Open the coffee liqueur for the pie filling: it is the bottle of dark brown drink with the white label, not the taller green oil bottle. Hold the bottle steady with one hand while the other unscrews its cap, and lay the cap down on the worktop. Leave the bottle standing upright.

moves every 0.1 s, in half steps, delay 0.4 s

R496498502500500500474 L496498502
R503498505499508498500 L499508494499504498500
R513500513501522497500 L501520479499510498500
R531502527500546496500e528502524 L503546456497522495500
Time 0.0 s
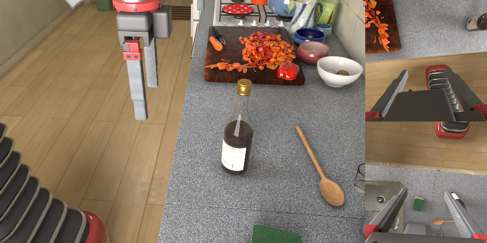C538 R484573357500600500511500599080e435512359 L511573473500600500489500401080e465511489

R550504542501574493500e540512536 L503572429496536491500
R563508554503592492500e550512546 L498590407492544488500
R567510562504602491500e550518551 L496594394488544486500
R564512564506604490500e549518554 L495592388482540482500
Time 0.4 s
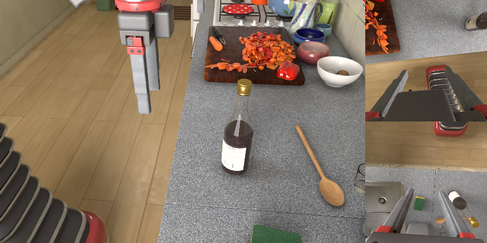C538 R487574359501600500522499597054e437511361 L512576470501600499484500401080e465514488

R560512566506604490500 L493588383475534477500
R557516570507604492500e541506560 L498586380470524471500
R554516571509604491500e545516563 L503582377464516464500
R544516565508588494500e537522555 L506568392468510467500e454592485
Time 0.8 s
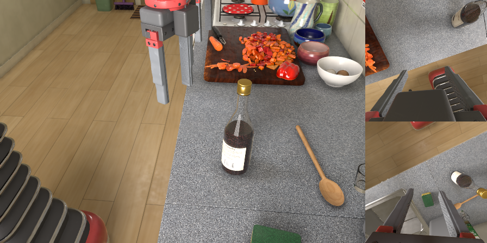C538 R498576368506600500572495570054e445514369 L512593453507600493459496409080e463527481

R530512546506562495500e527520540 L508544422475504472500e454598476
R519506529504540496500 L507522447480500479500e455604460
R511504521503530496500 L508516467484496481500e450602449
R508504521504528498500 L503522474487496484500e455586446
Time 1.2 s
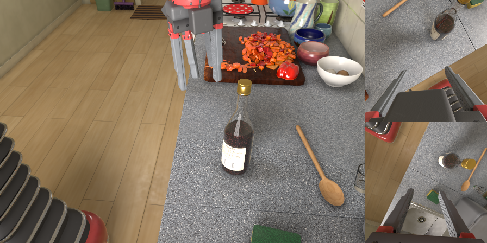C538 R508579380510599500598490516054e452517379 L512608433522594474447489416080e456543478

R509504522504528498500 L502526477490496485500e462568452
R511504521504528498500 L504526476492496484500e466554459
R513506527503532496500 L505522470490496480500e461552457
R516512537505546497500 L507526461488494472500e438566439
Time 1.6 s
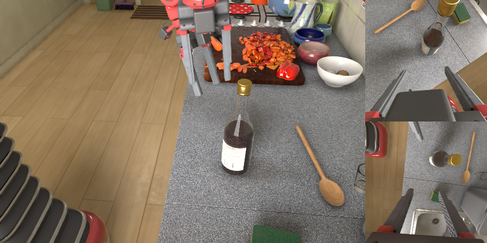C538 R511581384512599500599488493054e454518383 L514612425532588465446487417080e447559471

R519516551507560496500 L507530456486490462500e420584421
R523518560509572496500e523524555 L504532455488488454500e406592415
R526520565509578496500e524534562 L501526462491486451500e400594425
R521520559509572496500e522530556 L496516470495486453500
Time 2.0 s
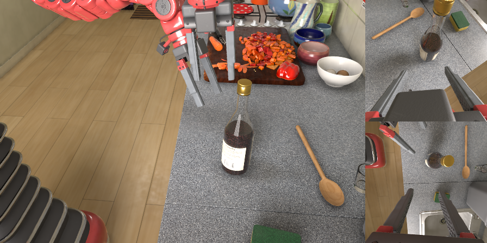C538 R514582389513599500596488474054e455518386 L515617419542581460446487416080e439569463

R513520547508556498500 L495504480495490464500
R506510530504534498500e505498524 L494500487497494477500e460540482
Re505500515
L497494499499498494500
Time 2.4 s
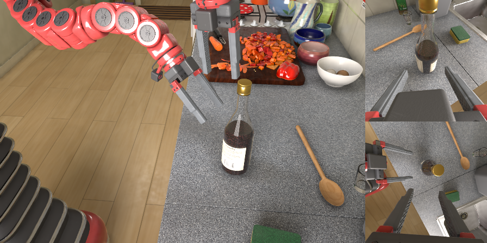C538 R519586399514599500575489435054e459522396 L516622412564565459450495413080e423584449

hold
R498496501499500498500
R496496502
hold
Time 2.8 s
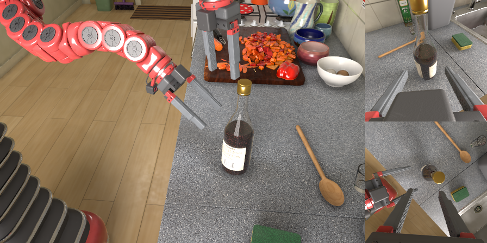C538 R520588403515599500564490424054e460523399 L516622411572558461452499412080e417589447

hold
L498498501
hold
R494494501 L496496502
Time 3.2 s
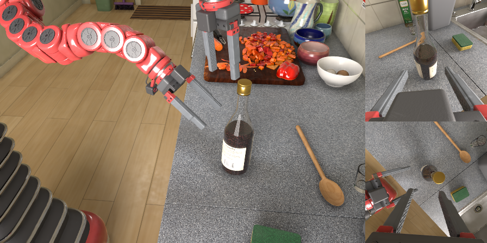C538 R520588403516599499564489424054e460524399 L516622411572557461452500412080e417589447

R492494502
hold
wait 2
R496500502
L500498500
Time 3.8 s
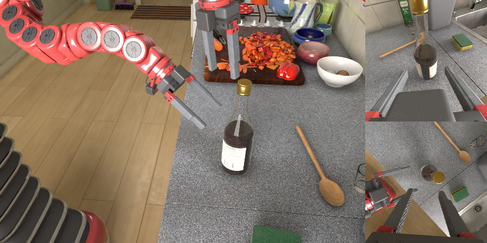C538 R520587403516599499564489424054e459525399 L515622411572557461452500412080e417589447

L511506495
L522516487
L544532476
L559542470502500499500
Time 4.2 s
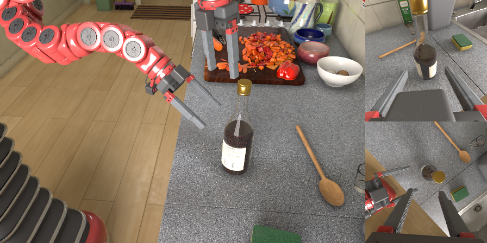C538 R520587403516599499564489424054e459525399 L515622411572557461452500412080e417589447

L564550468
L560550472
L554544478
L544536480
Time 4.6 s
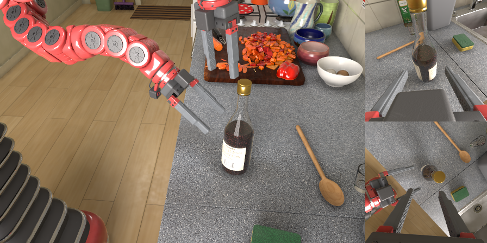C538 R519587403516599499564489424054e459525399 L520626407572557461452500412080e425591450

L538526486
L529516487
L521510494
L512506496
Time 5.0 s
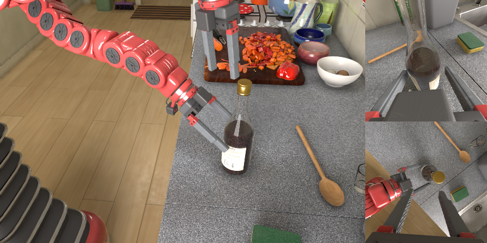C538 R520587403516599499564489424054e459525399 L531635402572558461452501412080e440589454

hold
L500498500
hold
L496498500500500500460
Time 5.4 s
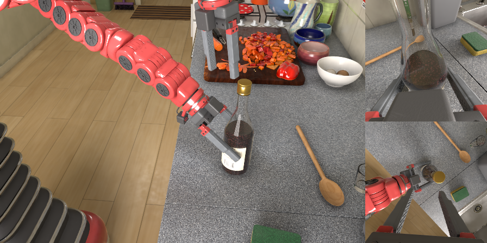C538 R520587403516599499564489424054e459525399 L536639399572558461452501412080e447585453

L496496502500500500460
L496496502500500500460
hold
L496498502500500500490
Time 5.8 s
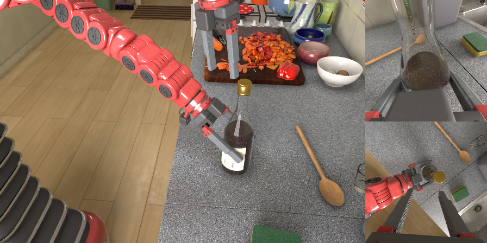C538 R519587403516599499564489424054e459525399 L537639399572557461452500412080e447584452

L496498502500500500490
L496498502499500498490
L494496501500500496500
L492494502500500491500
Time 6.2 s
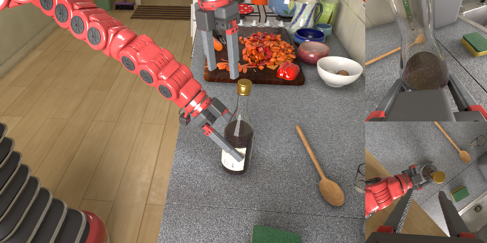C538 R519587403516599499564489424054e459525399 L537639399572557461452500412070e447584452

L487490500498500483500
L483488502497500477500
L482488500499502476500
L487490500499500480500
L490492498
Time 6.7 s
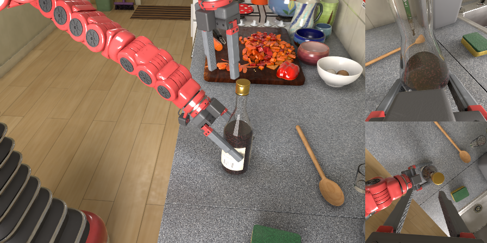C538 R520587403516599499564489424054e459525399 L536639399574555462453502412070e444588452

hold
hold
hold
L498496501
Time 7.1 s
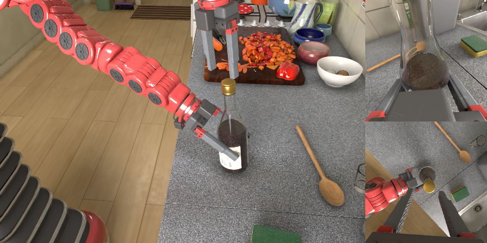C538 R519587403516599499564489424054e459525399 L534637399580546461453508412070e437596451

R496498500
R502512499
R508528498
R512540496
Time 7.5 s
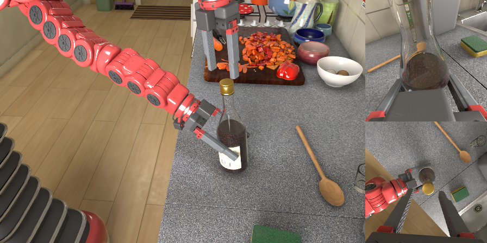C538 R519587403516599499564489424054e459525399 L534637399580546461453508412070e437596451

R513542498e513514512
R506536499e512524514
R503526501501500497460e508532512
R500512500501500497460e504518509 L497496499e504496500
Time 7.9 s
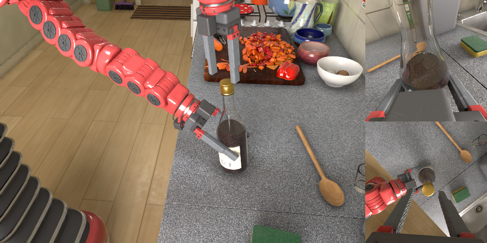C538 R521591403515599499564490424054e461525399 L534637399580546461453508412070e437596451

R496506500500500500460
R496498500500500500460
R494500501500500500490
R494500501500500500490
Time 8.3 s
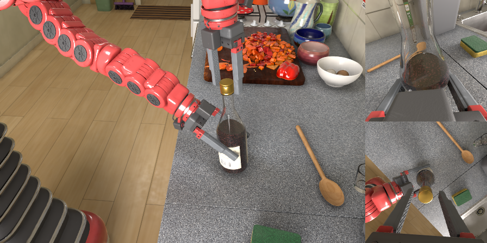C538 R523597402515599500564490424043e462530401 L534637399580546462453508412070e436597451

R494500501500498500490
R494500501496478500500
R494500501491452500500e502498504
R495500498487414500500e503492501
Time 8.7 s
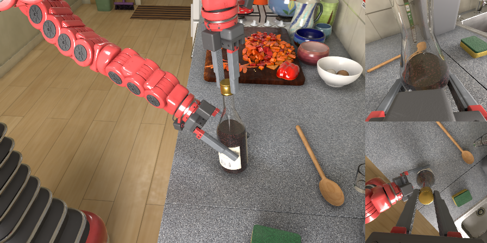C538 R523597402516599500564490424030e462530401 L534637399580545461453507412070e437596451

R495500498482384500500
R494500501478364500500
R493500499476358501500
R495500498476358501500
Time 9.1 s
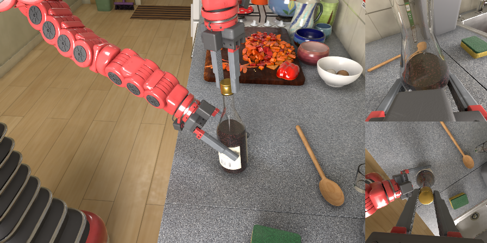C538 R523597402516599500579488441030e462530401 L534637399581546462454507411070e436596451

R495500498475358499500
R496500500475358499500 L496496502
R494500501475358499500
R494500501475358499500
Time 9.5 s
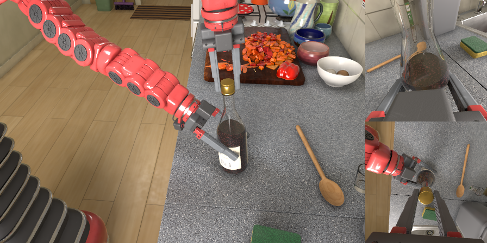C538 R523597403515599501597485519030e462526401 L534637399580545461453507412070e437596451

R496500500475358499500 L496496502
R495498498475356499500
R495498498475356499500 L496496500
R496498500475358499500
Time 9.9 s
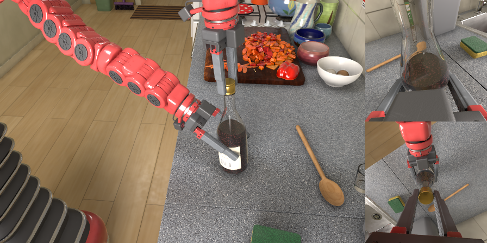C538 R523597403515599500549492587030e462526401 L534637399580545461453506412070e437596452

R496498500475358499500
R496498502475358499500
R496498500474358497500
R497498499474358497500
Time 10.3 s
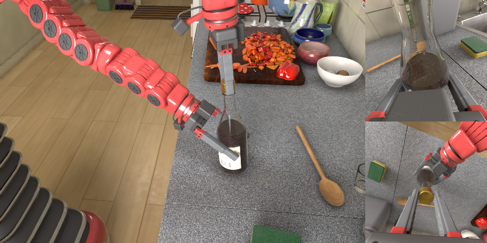C538 R523597402515599501466504594030e462526400 L534637399580545461453507412070e437596452

R497498499474358497500
R498498501475356499500
R499498503475356499500
R499498503477356498500
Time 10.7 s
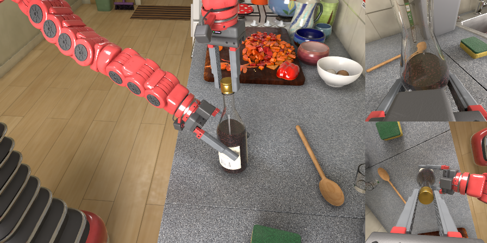C538 R522596402515599501407514535030e462526400 L534637399580545461453507412070e437596452

R496496502477360498500
R496496500479374497500e496522496 L497496499
R496496500483394497500e499516498
R494496501490430498500
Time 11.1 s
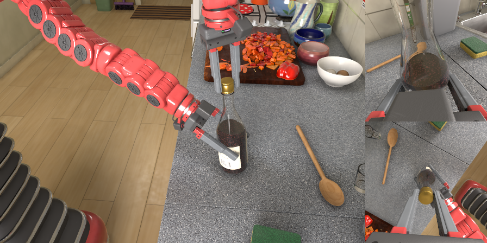C538 R522596402515599500414513451030e462525401 L534637399580545461453507412070e437596452

R495496503496464500500
hold
hold
L497496504
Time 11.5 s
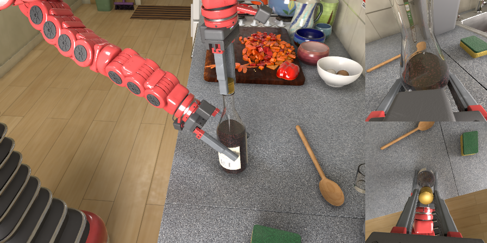C538 R523595402516599500462506408030e462528400 L534637399580545461453507412070e437596451

R493496504
hold
hold
hold
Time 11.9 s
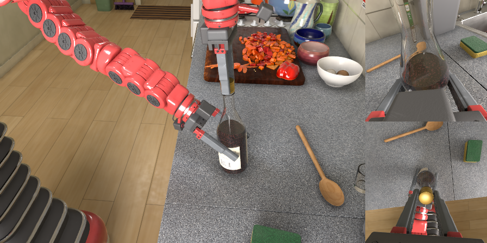C538 R523596402516599500467505406030e462527400 L534637399580545461453507412070e437595451

hold
R492498502 L496496502
R490498503
hold
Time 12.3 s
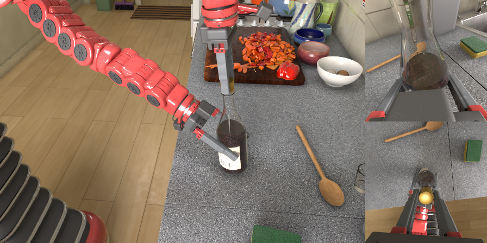C538 R523596402516599500467505406030e462528400 L534637399580545461453507412070e437595452

hold
hold
R495496503
hold
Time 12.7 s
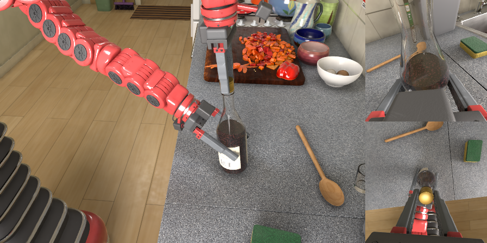C538 R522596402516599500467505406030e461530400 L534637399580545461453507412070e436596452

R495492503
R492482502
R490472503
R489464501
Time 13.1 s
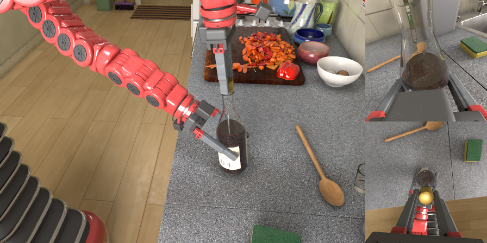C538 R522596402516599500467505406030e461530400 L534637399580545461453507412070e436596452

R483464493500502500500
R471470479499506503500e488484472 Le509494500
R451490455501514506500e478490446 L499498503
R431510434503522510500e462486420 L501498502499502503500e514494506
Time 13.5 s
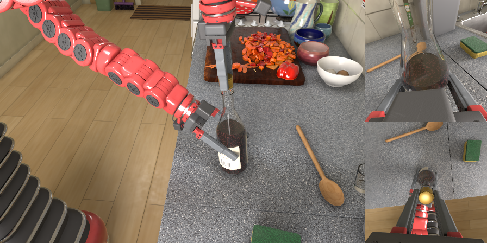C538 R521592403516599500467505406030e461528400 L534637399581545461453507412070e436596451

R418538422504526512500e454502413 L503500501499502507500
R421570423504528512500 L507502501501500511500
R433596437504528512500e467536443 L509502500501500515500e523480497
R447616457504526512500 L510504502502500517500e547450499
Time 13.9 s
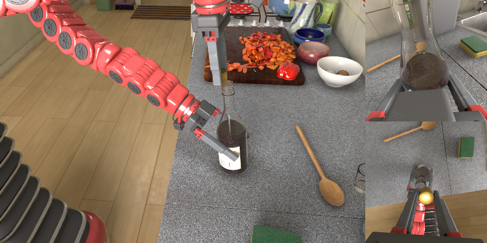C538 R515590397514599499460504408030e456528393 L534637399580546461453507412070e438595452

R462622470501524511500 L508502503501500515500e547444503
R471628483502522508500 L504500504501500511500
R481628489501522506500 L500500504
R485630492500520504500
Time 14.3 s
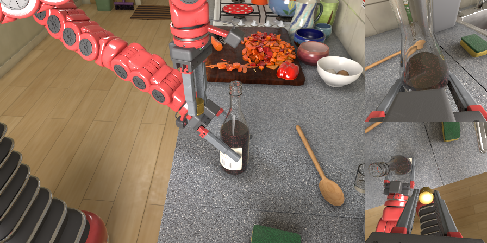C538 R504605385507600499446503416030e449534381 L536638399575553461452503412070e443590452

R488628495500516504500
R493630499 L496498502
R496618502
R499602503
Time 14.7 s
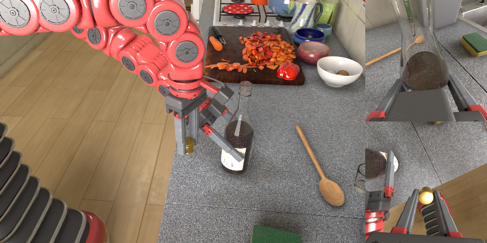C538 R500627382501600500435501424030e451544380 L537639399572557461452500412069e448584453

R498578501498500496500 L496498502500500500500
R496554500
R497532499
R497512499
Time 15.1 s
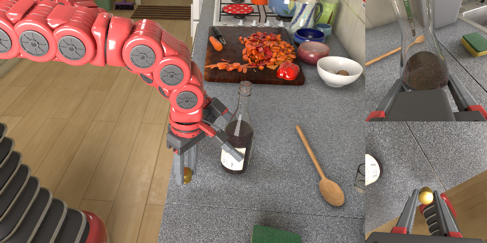C538 R499649382499600501432500427030e454559383 L537639399572557461452500412069e447584453

hold
hold
R496504502500500500520 L498498501501500502511
hold
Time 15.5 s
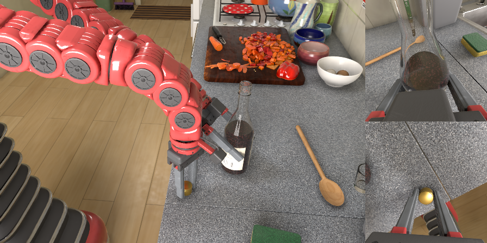C538 R499656382500600500432500427030e454567385 L537639399573557461452500412069e447584453

hold
hold
hold
hold
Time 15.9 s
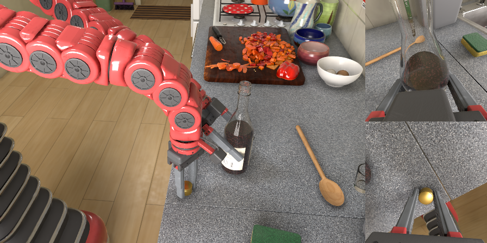C538 R499656382500600500432500427033e454567385 L537639399573557461452501412069e448584452

R493498499499500498530 L496496502
R494488501 L491498504
R493474499500500500500 L486498507
R496448500 L474496511
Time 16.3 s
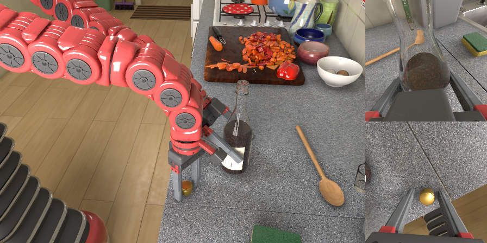C538 R500656382500600500432500427050e454567385 L537639399572557461453501412080e448584452

R496426500e497460486 L466494517
R495410503 L457486522
R496408502 L450484525
R496424502 L443462529
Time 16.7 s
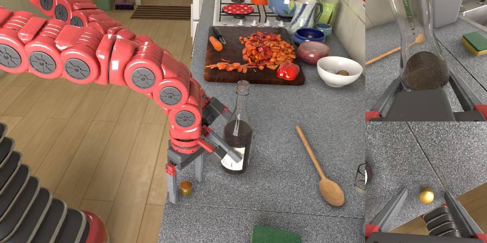C538 R500653382500600500432500427080e453564384 L535639400572558461452501412080e445586453

R496446500 L435446535
R496470502 L436428537
L443420538
L460436527
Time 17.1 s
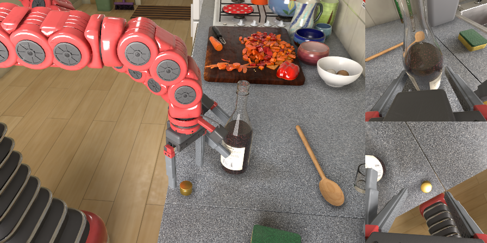C538 R499639382501600500432500427080e451556381 L528636404572557461452501412080e434591454

hold
L491488504
hold
R496498502
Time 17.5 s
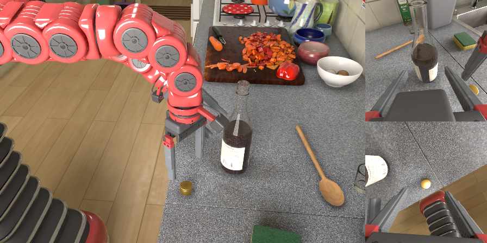C538 R499635381500600500432500427080e451554381 L518624410572557461452500412080e419588448

hold
hold
hold
hold
